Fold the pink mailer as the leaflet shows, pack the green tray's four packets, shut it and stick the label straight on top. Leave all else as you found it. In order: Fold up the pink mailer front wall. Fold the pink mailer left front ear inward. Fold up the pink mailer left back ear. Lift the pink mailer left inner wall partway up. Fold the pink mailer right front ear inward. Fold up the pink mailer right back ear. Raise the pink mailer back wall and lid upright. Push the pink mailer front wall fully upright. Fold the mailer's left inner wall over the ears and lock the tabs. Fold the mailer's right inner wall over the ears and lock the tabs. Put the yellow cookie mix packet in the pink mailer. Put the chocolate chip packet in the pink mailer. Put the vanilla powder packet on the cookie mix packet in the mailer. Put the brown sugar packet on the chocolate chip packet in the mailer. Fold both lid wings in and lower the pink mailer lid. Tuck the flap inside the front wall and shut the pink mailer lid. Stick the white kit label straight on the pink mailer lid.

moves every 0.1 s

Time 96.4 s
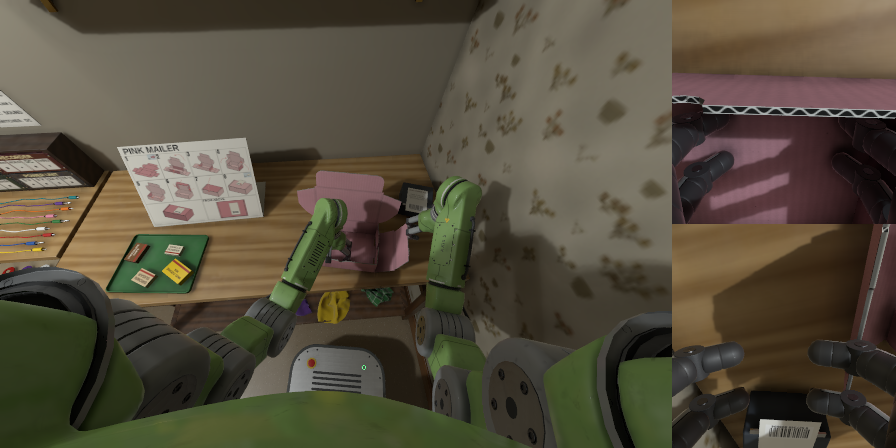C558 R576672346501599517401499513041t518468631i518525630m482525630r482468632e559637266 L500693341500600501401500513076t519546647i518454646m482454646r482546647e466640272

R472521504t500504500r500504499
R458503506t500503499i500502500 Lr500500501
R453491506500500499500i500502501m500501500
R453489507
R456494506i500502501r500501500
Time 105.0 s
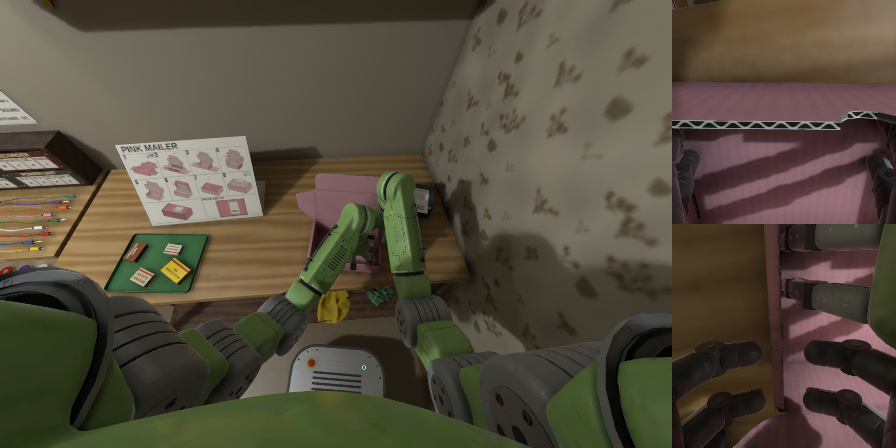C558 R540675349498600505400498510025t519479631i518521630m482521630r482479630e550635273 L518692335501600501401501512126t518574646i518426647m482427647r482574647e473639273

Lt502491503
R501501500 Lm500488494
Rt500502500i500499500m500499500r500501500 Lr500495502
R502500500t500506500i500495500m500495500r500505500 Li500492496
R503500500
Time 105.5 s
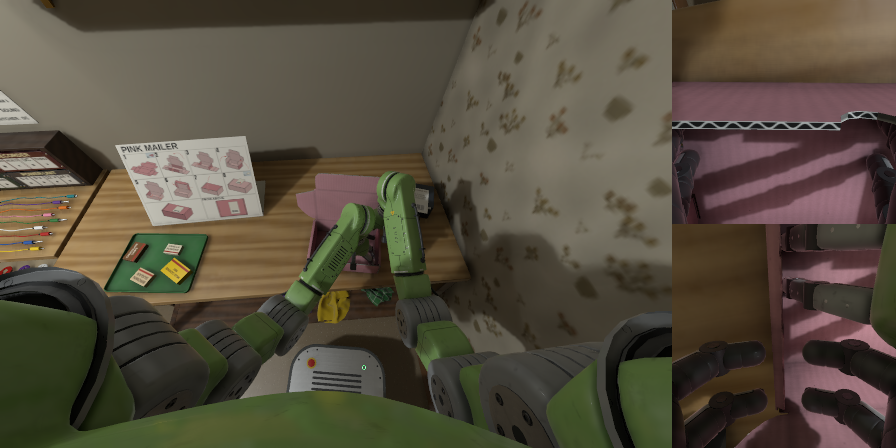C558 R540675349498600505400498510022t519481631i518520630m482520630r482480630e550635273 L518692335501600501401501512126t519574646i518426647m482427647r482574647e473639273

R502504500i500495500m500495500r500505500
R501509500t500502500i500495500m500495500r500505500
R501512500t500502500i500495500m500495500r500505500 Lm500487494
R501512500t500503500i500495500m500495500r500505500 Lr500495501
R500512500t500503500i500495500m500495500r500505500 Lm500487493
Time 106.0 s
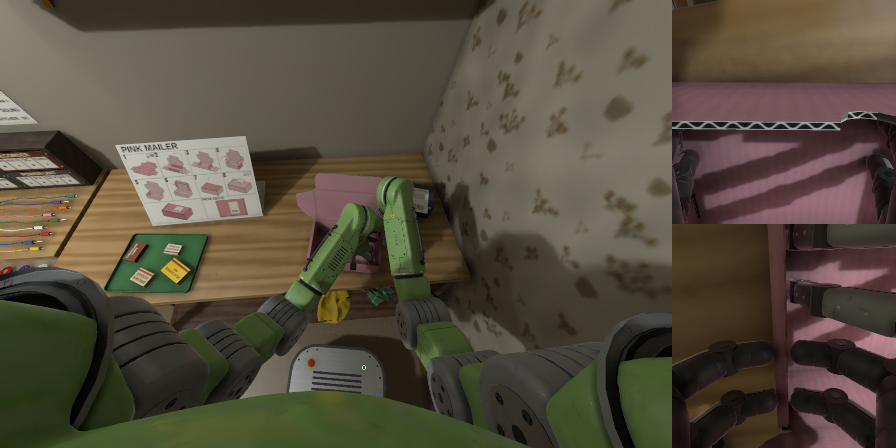C558 R541680349499600505400498510008t519487631i518511631m482511631r482488630e550636272 L518692335501600501401500512126t519574646i518426646m482427647r482574647e473639273

R500512500t500504500i500495500m500495500r500500501
R500509499t500498500i500495500m500495500r500499500
R500505499t500504497i500493496m500493496r500508496 Lt501491504
Rt500511493i500484489m500484489r500519488
Rt500518488i500477481m500477481r500527480 Lr500496502
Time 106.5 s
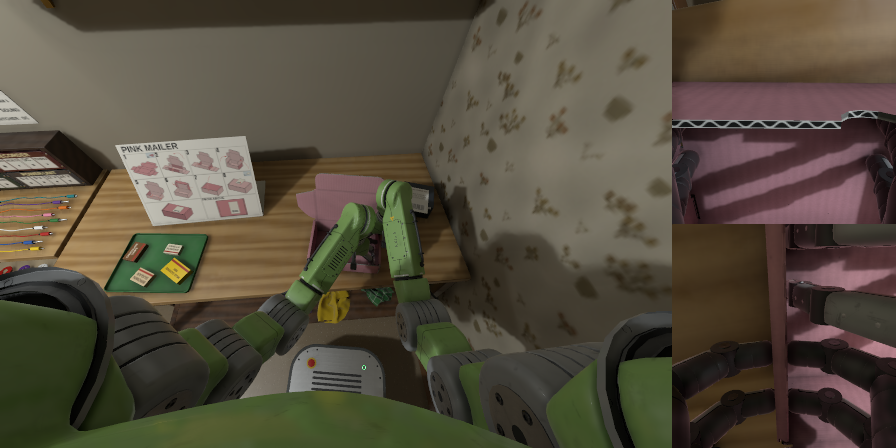C558 R541682350498600505400498510004t519488630i518508630m482508630r482488630e550637272 L518692335500600501401500512126t518574647i518426647m482427646r482573646e473639273

Rt500516490i500479484m500479484r500525483 Lm500486494
R500498499t500507496i500489494m500489494r500512494 Lt501491503
R500493499t500499500i500499500m500499500r500499500
R500488499t500498500i500501500m500501500
R500485500500500500500t500497499i500502499m500502499r500498499
R500485500t500498499i500502499m500502499r500498499 Lt501491502i500492497m500486493r500497501
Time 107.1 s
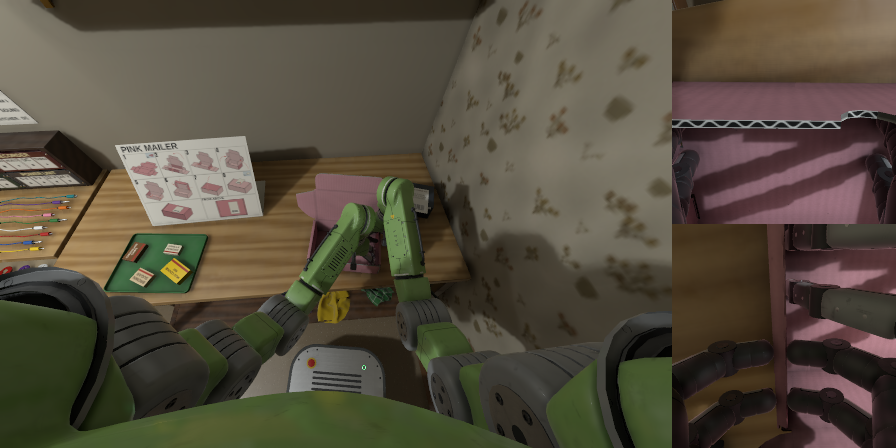C558 R541679349498600505400498510007t519486631i518509631m482509631r482486631e550636272 L518692335500600501401500512126t518574647i518426646m482427647r482573647e473639273

R500487500t500496500i500504500m500505500r500496500
R501488500t500491501i500512500m500512500r500490500 Lt501492502m500486493
R501488500t500486500i500517500m500517500r500486500
R502489500t500484503i500520502m500520502r500483504
R503490500t500485508i500520510m500520510r500481511 Lm500486493r500498501
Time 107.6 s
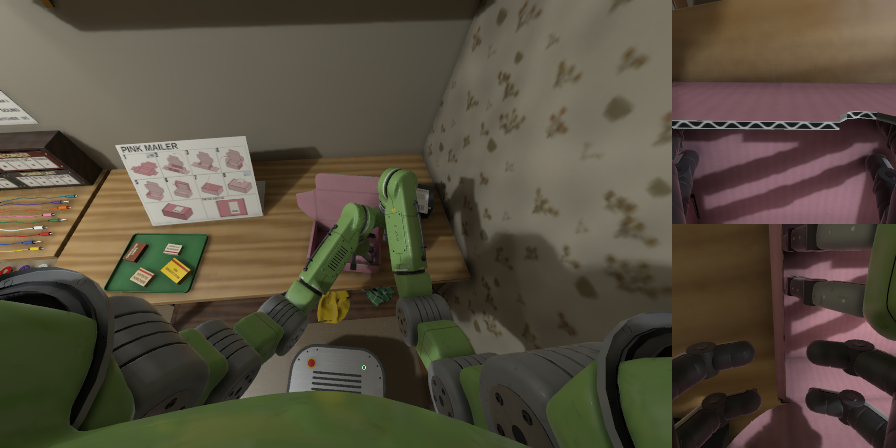C558 R541672349499600505400498510037t519472631i518525631m482525630r482473631e550634274 L518692335501600501401500512126t518574646i518426647m482426647r482573647e473639273

R507494499t499484516i500518516m500518516r500485515
R511497499500500499500t499488513i500511512m500511512r500490511
R513500499i500508507m500508507r500493506
R513500499 Lt501492503i500493496r500498501
R513500499
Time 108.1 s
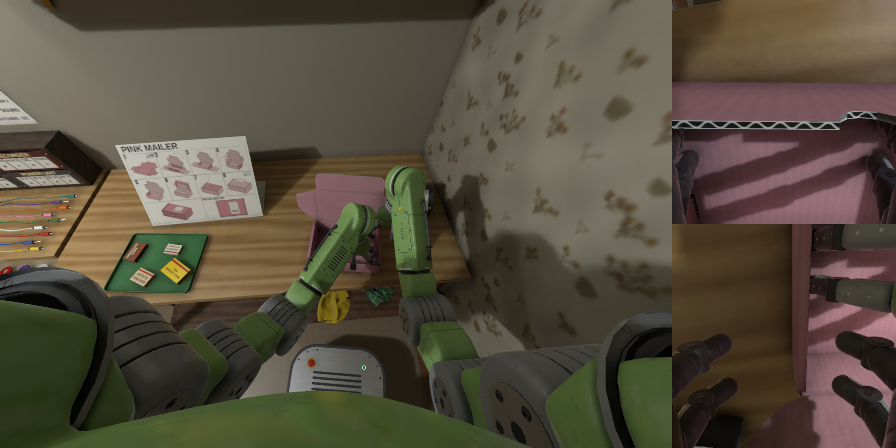C558 R546670349499600505400499510074t518455647i518545646m482545646r482455646e551633273 L518692335501600501401501512126t518574646i518426647m482426647r482573647e473639273

R513500499500500499500
R513500498t500499499 Lr500498501
R512500498t500499500 Li500493497m500485493
R509502499 Lr500499501
R504504500
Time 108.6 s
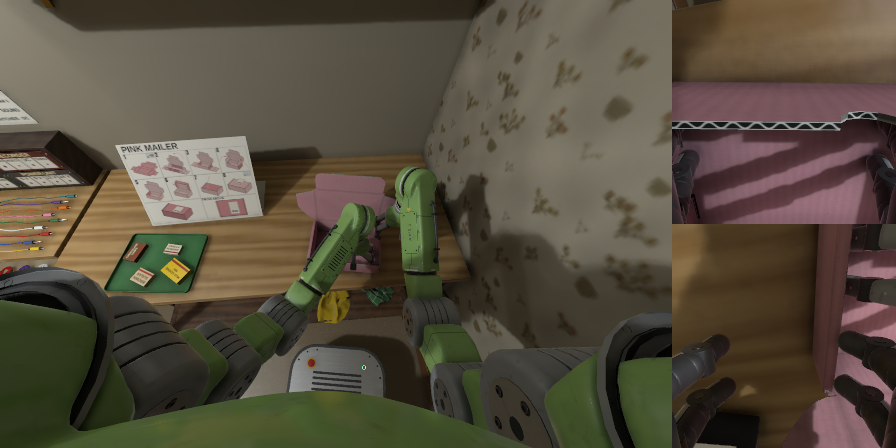C558 R552670348500600505400500510076t518454647i518546646m482546646r482454646e553633272 L518692335501600501401501512126t518574646i518426646m482426647r482574647e473639273

R501506500 Lm500485492
R500507500
hold
R500502500
hold
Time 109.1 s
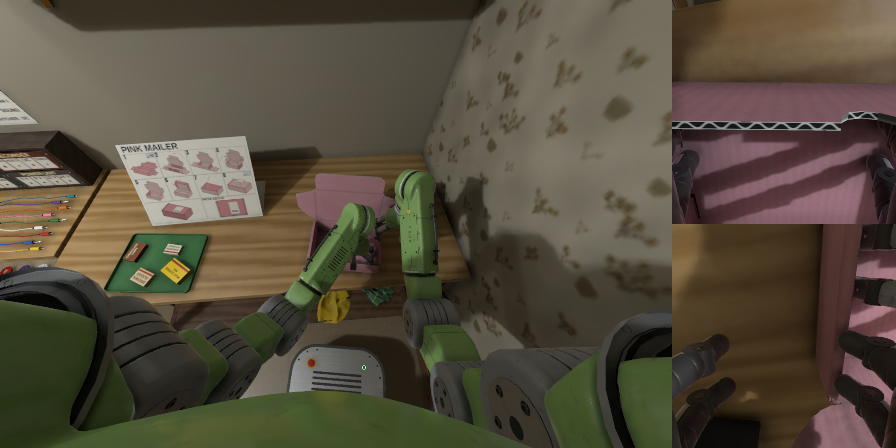C558 R552673348500600505400500510076t518454647i518546646m482546646r482454646e553634272 L518692335501600501401500512126t518574646i518426646m482427647r482574647e473639273

Lm500484492
hold
Lt501491504i500493498
Lr500499500
R501500499
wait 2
R501501500
R501503500 Lt501492503i500493496
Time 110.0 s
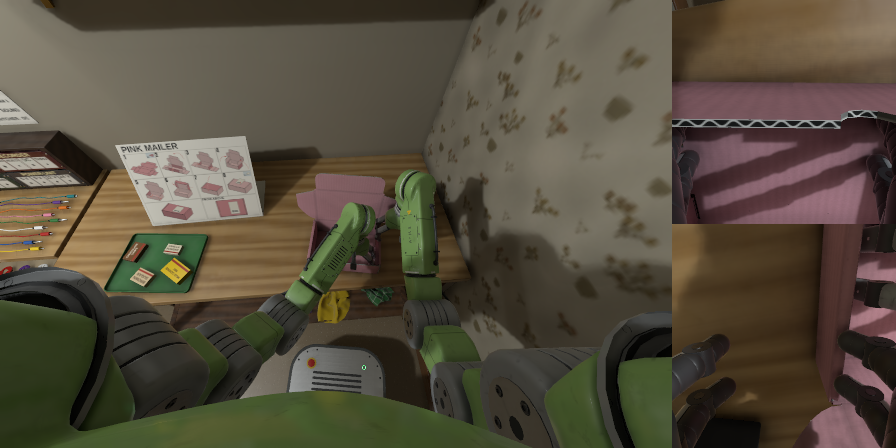C558 R552673348500600505400500510076t518454647i518546646m482546646r482454646e553634272 L518692335501600500401500512126t518574647i518426647m482427647r482574647e473639273

R501507500
R501511500 Lm500483492
R501516500
R501519500i500500502 Lt502493502
R502521499i500500503
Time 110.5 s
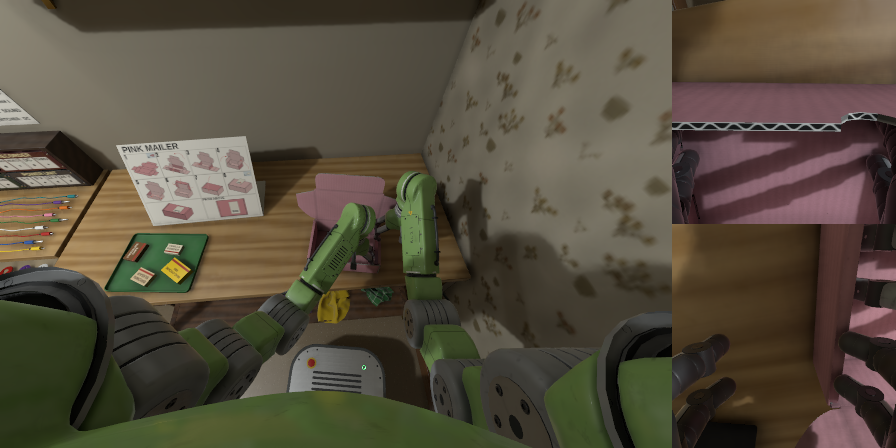C558 R552674349497600506400497509076t518454647i518546644m482546646r482454646e553635273 L518692336500600501401500512126t518574647i518426646m482426647r482574647e473639274

R503521499i500500504
R503522499m500500501 Lt502494502r500501500
R503524499i500499505 Lm500484491r500501500
hold
R503523499498501493500i500499506
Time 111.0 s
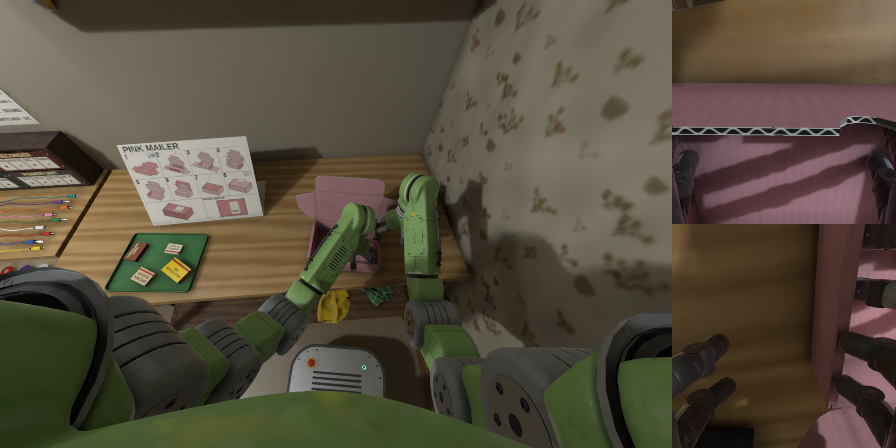C558 R552675350494600506401493509077t518454647i518547644m482547646r482454646e554636273 L518692336500600502401500512126t518574647i518426646m482426647r482574647e473639275

Lt502494502m500483491
Ri500499507
Lt503495502
Ri500499507m500499501 Li500494498
R502520498m500499501 L498508496t502494501i500500499m500494496r500497499
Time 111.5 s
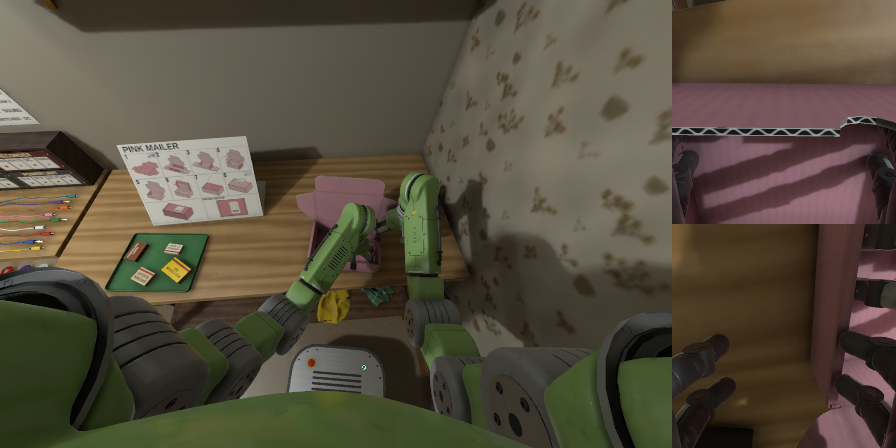C558 R552675350493600506401493508076t518454647i518547645m482546647r482454646e554635274 L518692337500600502401500512126t518574647i518426646m482426647r482574647e473639275

R502504498 L491491497498499495500t501491500i500508500m500506499r500492500
R501487495 L484470497498498495500t500488500i500513500m500512500r500488500
R496481481501501493500 L482451501t499490500i500513501m500516502r500488500
R491481464503501495500i500498499m500500499e495497465 L480446499501499498500t499493500i500512500m500515501r500489500e496494501
R489486452503500497500i500499497 L470455496503500500500t500495500i500512500m500514501r500489500
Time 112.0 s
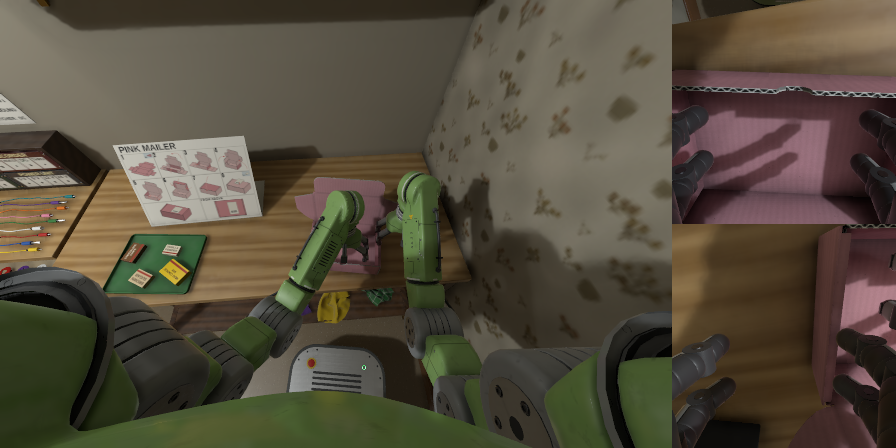C558 R550669339499600506400499510076t518454647i518546651m482545647r482454646e552634263 L510675333504600500401504510104t518560647i518440647m482440646r482559647e469638270

R490490453503500498500i500500496 L458468496504500501500t500496499i500511500m500512500r500489500
R494495471 L449483496505500503500t500495500i500505500m500505500r500496500
L448492498505499504500t500493500i500505500m500504500r500496500
R499502500 L466498500503499503500t500494500i500501500m500501500r500500499
L487500500t500491501i500520499m500521499r500480499
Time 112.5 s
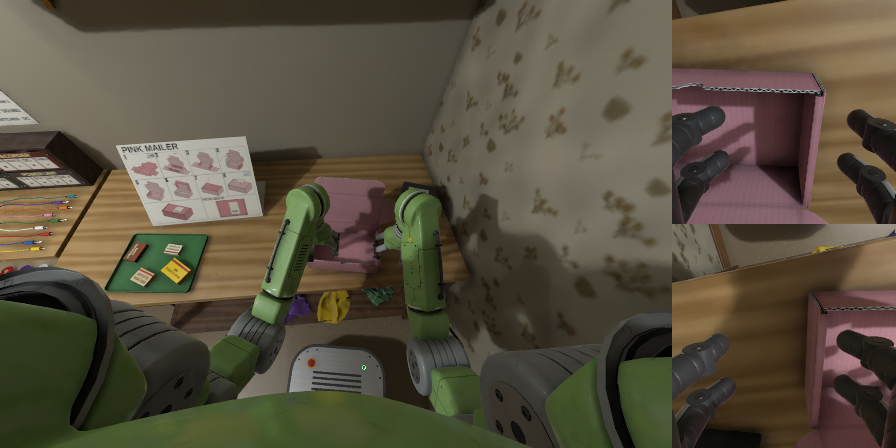C558 R548666329501600509400500510075t518454647i518546647m482546646r482454646e552635253 L489666334502600509400501510085t518551647i518451647m482451647r482550647e462637264

L498500499t500501500i500501500m500501500r500498500
Lt500500499i500501500m500501500r500499500
Lt500500499i500492500m500491500r500508500
hold
hold
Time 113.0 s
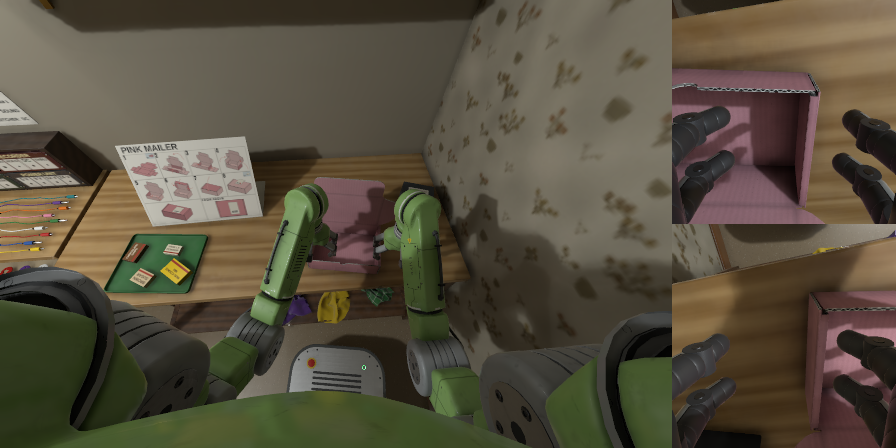C558 R548667328501600508400500510075t518454647i518546647m482546646r482454646e552635253 L488666333501600509400500510079t518548646i518453647m482453647r482547647e461637263

R499500499e500490496 Le496483492
L499500499
hold
R500499498
hold
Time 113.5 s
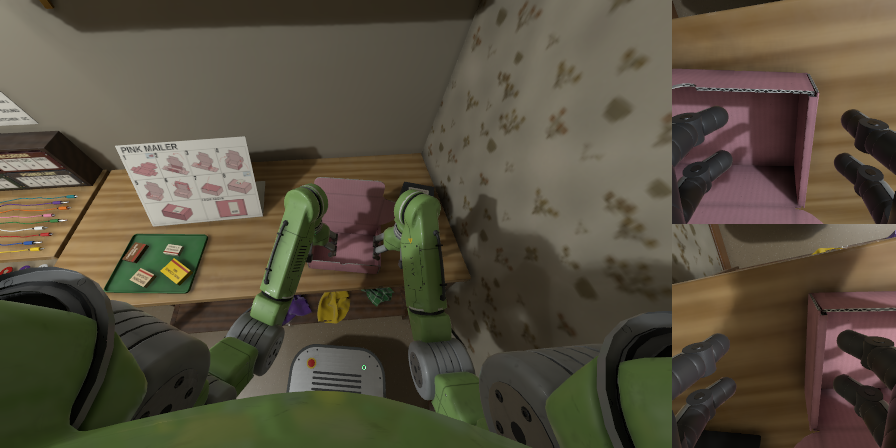C558 R548667328501600508400500510075t518454647i518546647m482546646r482454646e552632251 L488666333501600509400500510080t518548646i518452647m482452647r482548646e461637263

Lt500501500i500498500m500498500r500502500
Lt500508502i500492502m500492502r500508502
Lt500517502i500483502m500483502r500517502
L500500499t500522500i500478500m500478500r500522500
Lt500519498i500482498m500482498r500518498
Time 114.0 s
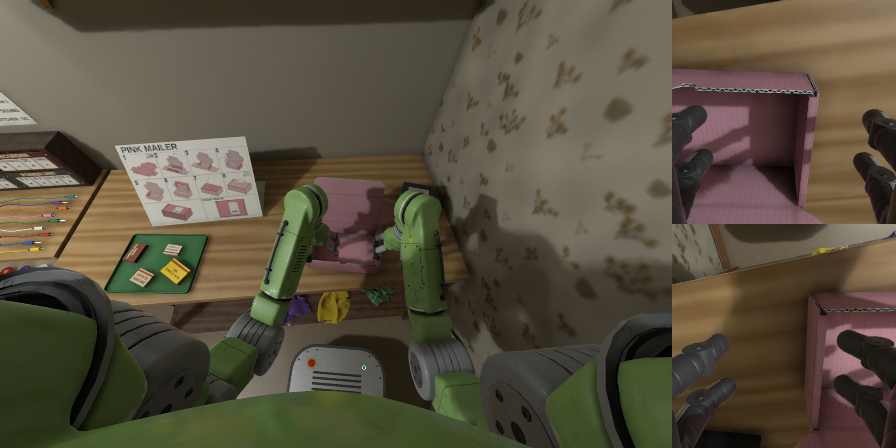C558 R548666328501600508400500510075t518454647i518546647m482546646r482454646e552632251 L488666333501600509400500510119t518567648i518433648m482433648r482567648e461637263

Lt500509498
Lt500504499
hold
Li500499500m500499500r500501500
Rt500499500i500501500m500501500r500499500
Rt500493502i500507501m500507502r500493502
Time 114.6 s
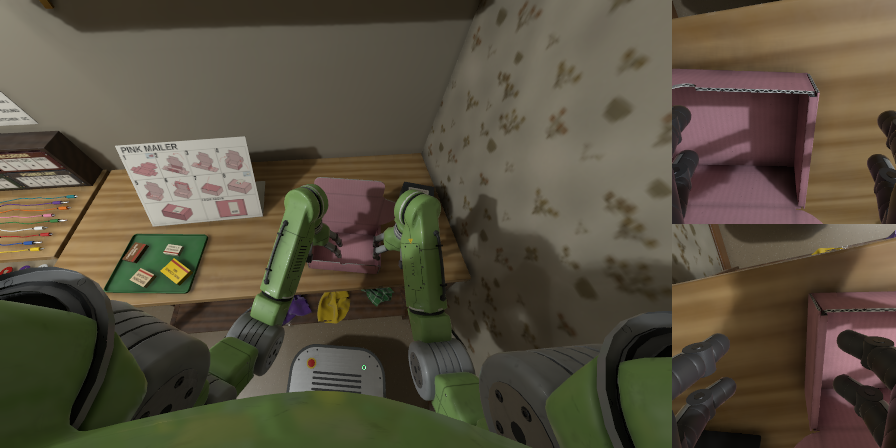C558 R548666328501600508400500510076t518454647i518546647m482546646r482454646e552632251 L488666333501600509400500510126t518574646i518426646m482426646r482574646e461637263

Rt500483502i500516501m500517502r500484502
Rt500479501i500524500m500524501r500477501
Rt500482499i500522499m500521499r500479499
Rt500488498m500513498
Rt500492498
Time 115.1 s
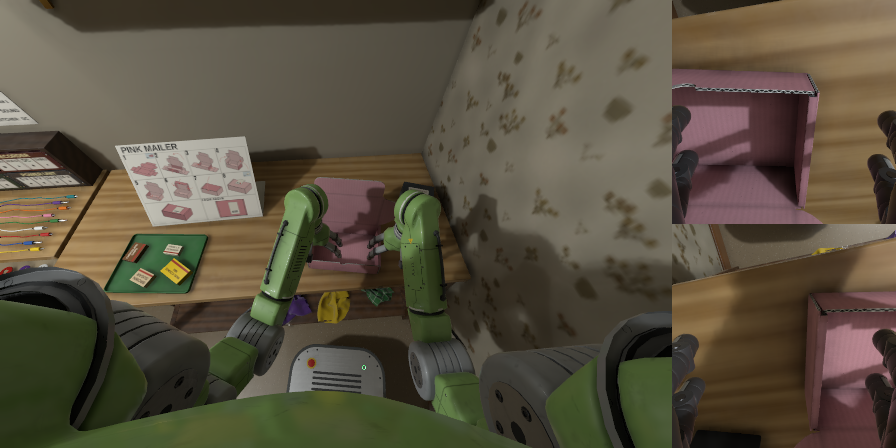C558 R548667328501600508400500510126t518429648i518573647m482573647r482427647e552632251 L488666333501600509400500510126t518574646i518426646m482426646r482574646e461637263

hold
Rt500499500
R493500502500497500500t500510500i500495500m500496500r500504500 L498500500500506500500t500495500i500505500m500505500r500495500
R477500509499488500500t500513500i500490500m500490500r500510500 L495500503500519501500t500489500i500510500m500510500r500489500
R462501515497480499500t500511500i500489500m500489500r500511500 L493500506500531502500t500488500i500512500m500512500r500488500
